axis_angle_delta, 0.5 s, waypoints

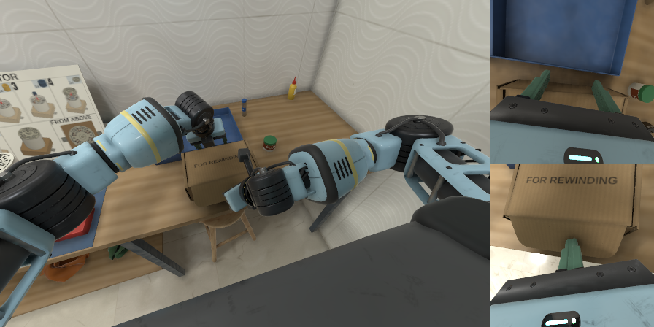R 451 -72 883, 58 21 -79, 34 -94 0, 0. L 653 -40 891, 37 -14 -92, -6 -99 13, 81. Base. Camera 179 -22 1326, 62 -18 -76, -28 -96 0

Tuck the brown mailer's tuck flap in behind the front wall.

right position: 0.2 0.0 -0.9; rotation: -0.17 0.98 -0.08 0.8; gripper: 0.0
left position: -0.5 0.0 -0.3
base: 0.0 0.0 0.0
